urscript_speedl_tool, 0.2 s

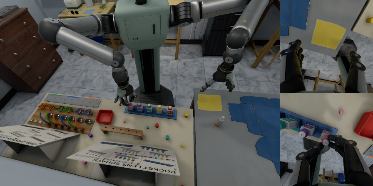R -152 696 473, 0 100 0, -98 0 -22, 10, tips 0 -15 144, 23 12 146, 0 13 147, -23 84 143. L 365 667 500, 0 100 1, -100 0 -5, 126, tips 0 76 145, 23 -74 147, 0 -74 147, -23 -74 147. Base. Camera 1557, -9 79 60, 99 12 0

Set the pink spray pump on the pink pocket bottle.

speedl(in_tool([0.002, -0.026, 0.001, -0.01, 0.00, 2.25]), a=5) # right
rq_move(255) # right
set_thumb([0.000, 0.000, 0.000]) # right
set_index([0.000, 0.000, 0.000]) # right
set_middle([0.000, 0.000, 0.000]) # right
set_ring([0.000, 0.000, 0.000]) # right
speedl(in_tool([0.000, 0.000, 0.000, 0.00, 0.00, 0.00]), a=5) # left
rq_move(0) # left
set_thumb([0.000, 0.000, 0.000]) # left
set_index([0.000, 0.000, 0.000]) # left
set_middle([0.000, 0.000, 0.000]) # left
set_ring([0.000, 0.000, 0.000]) # left
set_base([0.000, 0.000, 0.00])
